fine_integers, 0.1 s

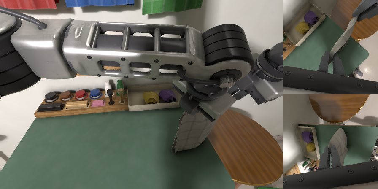R 390 -322 1015, 39 6 -92, -91 -14 -40, 6. L 371 -195 1014, 44 -22 -87, -82 -50 -28, 12. Base. Head -10 37. Camera 125 -15 1264, 79 -14 -60, -17 -98 0
39022,-32189,101532,-21334,18247,-3748,565,37105,-19535,101355,-25694,15573,-7861,1236,0,0,0,-1741,6463

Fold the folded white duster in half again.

38678,-32525,101489,-21057,18483,-3828,629,37049,-19816,101348,-25604,15745,-8034,986,5,19,5,-1739,6457
